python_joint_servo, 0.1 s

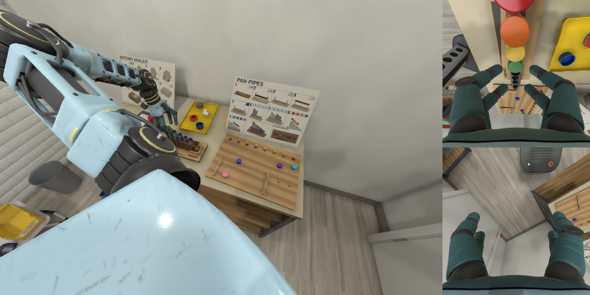R joints -12 123 35 119 128 -90 -47, 365 -262 407, 0 0 -100, 0 100 0, 112, tips 19 -66 131, 19 66 131, -19 66 131, -19 -66 131. L joints 35 122 -82 93 -41 54 -16, 215 606 164, 14 -22 -97, 84 55 0, 41, tips 18 28 131, 19 -29 131, -19 -22 130, -19 22 130. Torso joints 726. Base. Head 52 53. Camera 97 60 659, 37 48 -80, 79 -61 0
right.servo_j([-0.215, 2.153, 0.619, 2.083, 2.235, -1.569, -0.813])
right.gripper.move(0.112)
right.move_thumb(0.019, -0.066, 0.131)
right.move_index(0.019, 0.066, 0.131)
right.move_middle(-0.019, 0.066, 0.131)
right.move_ring(-0.019, -0.066, 0.131)
left.servo_j([0.619, 2.129, -1.429, 1.625, -0.711, 0.943, -0.279])
left.gripper.move(0.041)
left.move_thumb(0.018, 0.028, 0.131)
left.move_index(0.019, -0.029, 0.131)
left.move_middle(-0.019, -0.022, 0.130)
left.move_ring(-0.019, 0.022, 0.130)
torso.move(0.726)
base.move(0.000, 0.000, 0.000)
head.move(0.911, 0.919)

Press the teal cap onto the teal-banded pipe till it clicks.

right.servo_j([-0.216, 2.152, 0.619, 2.084, 2.234, -1.568, -0.813])
left.servo_j([0.614, 2.188, -1.342, 1.712, -0.744, 0.974, -0.178])
left.gripper.move(0.039)
left.move_thumb(0.018, 0.027, 0.131)
left.move_index(0.019, -0.028, 0.131)
left.move_middle(-0.019, -0.026, 0.130)
left.move_ring(-0.019, 0.027, 0.131)
head.move(0.910, 0.920)
